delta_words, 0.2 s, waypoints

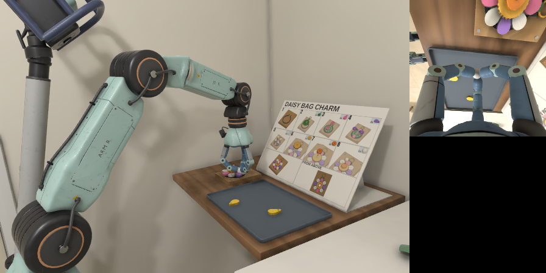R 94 319 880, 0 100 -2, 100 0 2, 11, tips 0 -14 132, 11 6 132, -12 7 132. Base. Camera 390, -2 22 98, 100 7 0

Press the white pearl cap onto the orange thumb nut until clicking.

R left 3 away 51 tipaway 1 ccw 8 close 11t500503498i498499499m504496497 B500500500
